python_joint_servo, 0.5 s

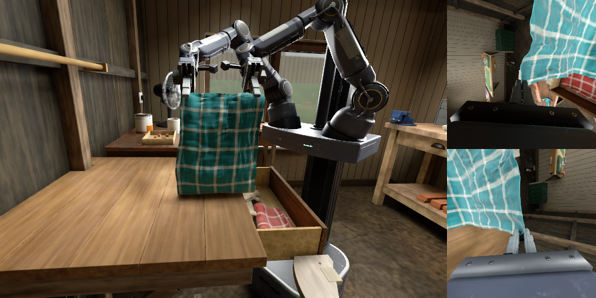R joints 1 41 3 75 -142 -40 5, 668 -86 1126, 46 67 -58, 32 48 81, 10. L joints -65 52 -30 86 133 -76 -154, 494 33 1137, 45 68 -58, -33 -48 -81, 2. Torso joints 592. Base. Camera 987 471 1156, -62 -73 -28, -77 64 4
right.servo_j([0.012, 0.718, 0.046, 1.303, -2.474, -0.703, 0.080])
right.gripper.move(0.010)
left.servo_j([-1.132, 0.907, -0.517, 1.502, 2.316, -1.322, -2.689])
left.gripper.move(0.002)
torso.move(0.592)
base.move(0.000, 0.000, 0.000)

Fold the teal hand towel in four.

right.servo_j([-0.032, 0.779, 0.015, 1.255, -2.496, -0.692, 0.119])
right.gripper.move(0.006)
left.servo_j([-1.083, 0.902, -0.512, 1.531, 2.307, -1.257, -2.681])
left.gripper.move(0.000)
